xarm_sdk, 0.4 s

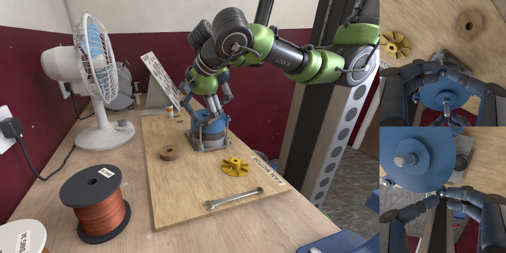R 456 40 110, -1 5 -100, 25 -97 -5, 11, tips 0 -14 129, 12 13 131, -12 14 130. L 557 132 110, 3 -4 -100, 54 -84 5, 10, tips 0 15 129, 12 -13 131, -12 -13 131. Base. Camera 721 562 322, -27 -86 -44, -95 32 -3
right.set_servo_cartesian([456.2, 40.2, 110.0, -177.0, -0.2, 14.7])
right.set_gripper_position(73)
right.move_thumb(0.0, -14.5, 129.2)
right.move_index(11.5, 13.4, 130.7)
right.move_middle(-11.5, 13.6, 130.3)
left.set_servo_cartesian([556.5, 132.3, 110.1, 177.0, -0.3, 32.4])
left.set_gripper_position(71)
left.move_thumb(0.0, 14.6, 129.3)
left.move_index(11.5, -13.1, 130.7)
left.move_middle(-11.5, -12.9, 130.6)
base.move(0.0, 0.0, 0.0)

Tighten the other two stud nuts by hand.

right.set_servo_cartesian([456.5, 40.2, 107.0, -177.0, -0.1, 14.5])
right.set_gripper_position(2)
right.move_thumb(0.0, -9.3, 129.2)
right.move_index(11.5, 8.2, 130.5)
right.move_middle(-11.5, 8.6, 130.2)
left.set_servo_cartesian([556.1, 133.0, 106.3, 177.1, -0.3, 32.4])
left.set_gripper_position(2)
left.move_thumb(0.0, 9.4, 129.3)
left.move_index(11.5, -8.1, 130.6)
left.move_middle(-11.5, -7.9, 130.4)
base.move(-0.1, 0.0, 0.0)
